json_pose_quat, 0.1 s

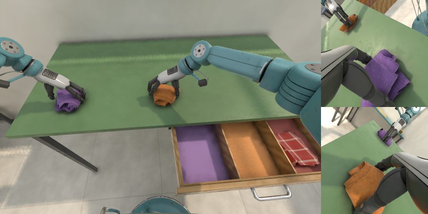R 570 -16 827, 0 13 -99, 0 99 13, 96, tips 15 -12 123, 22 106 124, 4 106 125. L 545 389 828, -1 12 -99, -7 99 12, 96, tips 15 12 123, 21 -104 125, 4 -106 125. Base. Head 0 54. Camera 166 0 1289, 58 0 -81, 0 -100 0
{"right": {"position": [0.570, -0.016, 0.827], "rotation": [0.000, 0.001, -0.998, -0.063], "gripper": 0.096, "thumb": [0.015, -0.012, 0.123], "index": [0.022, 0.106, 0.124], "middle": [0.004, 0.106, 0.125]}, "left": {"position": [0.545, 0.389, 0.828], "rotation": [0.002, 0.034, -0.998, -0.060], "gripper": 0.096, "thumb": [0.015, 0.012, 0.123], "index": [0.021, -0.104, 0.125], "middle": [0.004, -0.106, 0.125]}, "base": [0.000, 0.000, 0.000], "head": [0.000, 0.948]}

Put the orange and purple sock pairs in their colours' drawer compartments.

{"right": {"position": [0.571, -0.014, 0.818], "rotation": [0.000, 0.001, -1.000, -0.012]}, "left": {"position": [0.545, 0.392, 0.818], "rotation": [-0.001, 0.035, -0.999, -0.014], "thumb": [0.015, 0.012, 0.124], "index": [0.021, -0.106, 0.125]}}
